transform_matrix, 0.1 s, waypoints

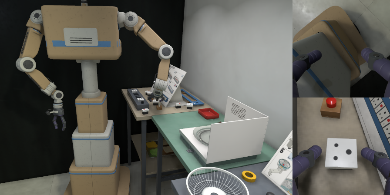R 135 -458 895, 76 3 -65, 3 -100 0, 58, tips 0 -37 146, 0 37 146. L -56 224 757, -17 -2 -98, 53 84 -11, 58, tips 0 38 146, 0 -37 147. Base. Camera -1364 -357 1454, 94 -2 -34, -1 -100 1
right matrix: 0.653 0.034 0.757 0.135 0.023 -0.999 0.026 -0.458 0.757 0.000 -0.653 0.895; gripper: 0.058; thumb: 0.000 -0.037 0.146; index: 0.000 0.037 0.146
left matrix: -0.830 0.529 -0.175 -0.056 0.541 0.841 -0.021 0.224 0.136 -0.112 -0.984 0.757; gripper: 0.058; thumb: 0.000 0.038 0.146; index: 0.000 -0.037 0.147
base: 0.000 0.000 0.000

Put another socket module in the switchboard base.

right matrix: 0.652 0.033 0.757 0.135 0.022 -0.999 0.025 -0.459 0.758 0.000 -0.653 0.895; gripper: 0.052; thumb: 0.000 -0.032 0.146; index: 0.000 0.032 0.146
left matrix: -0.830 0.529 -0.176 -0.056 0.541 0.841 -0.021 0.224 0.137 -0.112 -0.984 0.757; gripper: 0.059; index: 0.000 -0.038 0.147
